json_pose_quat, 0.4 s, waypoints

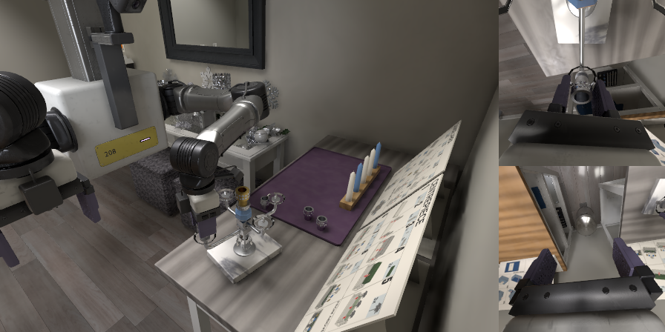R 500 -340 332, 0 0 -100, 0 100 0, 94. L 515 -85 173, 0 0 -100, 92 -39 0, 37. Base. Camera 905 -400 593, -55 68 -48, 79 62 -2
{"right": {"position": [0.500, -0.340, 0.332], "rotation": [0.001, 0.000, -1.000, 0.000], "gripper": 0.094}, "left": {"position": [0.515, -0.085, 0.173], "rotation": [0.001, 0.834, 0.552, 0.001], "gripper": 0.037}, "base": [0.000, 0.000, 0.000]}

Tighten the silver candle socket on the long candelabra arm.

{"right": {"position": [0.500, -0.340, 0.331], "rotation": [0.000, 0.000, -1.000, 0.000]}, "left": {"rotation": [0.001, 0.749, 0.663, 0.001], "gripper": 0.000}, "base": [-0.001, 0.000, 0.000]}
